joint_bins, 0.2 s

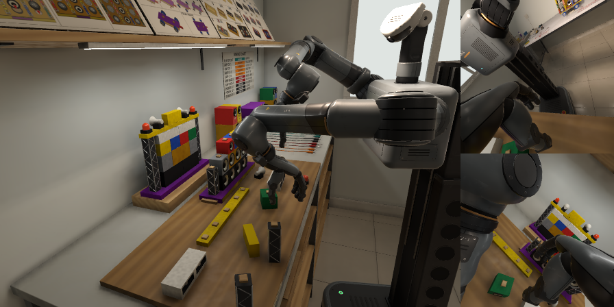R joints 122 33 -90 92 -93 77 -91, 479 128 228, 0 0 -100, 100 -5 0, 63, tips 17 7 124, 27 86 125, 6 87 125, -16 87 121. L joints 80 84 -78 112 133 -96 -113, 425 267 109, 0 0 -100, 92 40 0, 63, tips 17 -7 124, 27 -86 125, 6 -86 125, -16 -87 121. Torso joints 629. Base. Camera 448 996 508, 17 -93 -34, -99 -16 -5

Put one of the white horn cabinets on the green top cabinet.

128 128 128 127 128 128 128 169 128 128 128 128 128 128 128 128 128 128 128 128 128 128 128 128 128 128 127 168 128 128 128 128 128 128 128 128 128 128 128 128 128 128 128 144
